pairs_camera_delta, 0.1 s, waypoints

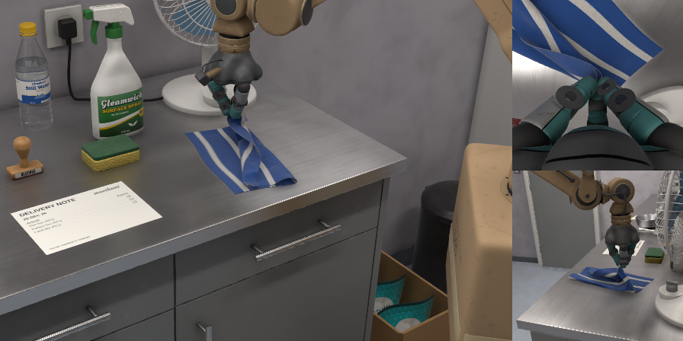R -45 -124 1662, -3 88 48, -44 -44 78, 1, tips 0 -12 120, 9 5 119, -10 6 120. Camera 770, 3 -88 -48

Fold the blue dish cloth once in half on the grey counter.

position x=-10 y=+4 z=+4 rotation rx=-0.3 ry=+1.6 rz=+1.1 grip=-1 thumb thumb_x=+0 thumb_y=+13 thumb_z=-9 index index_x=-10 index_y=-6 index_z=-8 middle middle_x=+12 middle_y=-7 middle_z=-9
